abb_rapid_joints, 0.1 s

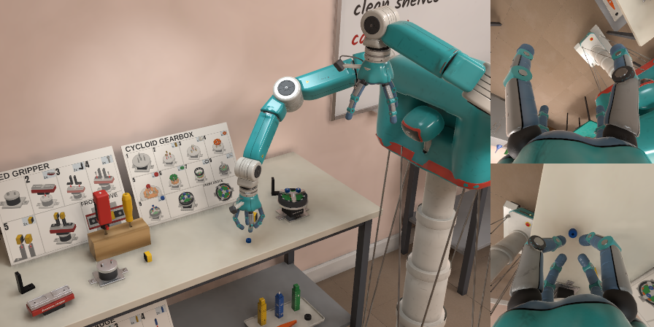R joints 65 43 -103 60 -82 49 -41, 509 -339 65, -1 0 -100, -35 -94 0, 31, tips 0 -22 123, 23 0 123, 0 22 123, -22 0 123. L joints 111 42 -63 85 -64 109 -16, 409 93 607, 0 0 -100, 0 -100 0, 126, tips 0 73 123, 73 0 123, 0 -73 123, -73 0 123. Torso joints 626. Base. Camera 1361 1102 1151, -45 -77 -45, -86 51 -1
T_ROB_R: MoveAbsJ [65.4,42.8,-102.8,60.0,-81.7,49.5,-40.5], vmax, fine, tool0;
T_ROB_R: g_MoveTo 30.7;
T_ROB_R: Set_thumb [0.0,-21.9,123.0];
T_ROB_R: Set_index [22.6,0.0,123.1];
T_ROB_R: Set_middle [0.0,22.2,123.2];
T_ROB_R: Set_ring [-22.0,0.0,123.0];
T_ROB_L: MoveAbsJ [111.2,42.1,-63.3,84.9,-64.3,109.2,-16.1], vmax, fine, tool0;
T_ROB_L: g_MoveTo 126.1;
T_ROB_L: Set_thumb [0.0,72.7,123.1];
T_ROB_L: Set_index [72.8,0.0,123.1];
T_ROB_L: Set_middle [0.0,-72.8,123.1];
T_ROB_L: Set_ring [-72.8,0.0,123.1];
Set_torso [625.7];
Set_base [0.0,0.0,0.0];

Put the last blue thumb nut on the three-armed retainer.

T_ROB_R: MoveAbsJ [64.9,42.9,-102.0,60.2,-82.4,49.6,-67.1], vmax, fine, tool0;
T_ROB_R: Set_thumb [0.0,-22.5,123.1];
T_ROB_R: Set_index [22.5,0.0,123.1];
T_ROB_R: Set_middle [0.0,22.4,122.5];
T_ROB_R: Set_ring [-22.1,0.0,123.0];
Set_base [-0.1,0.0,0.0];
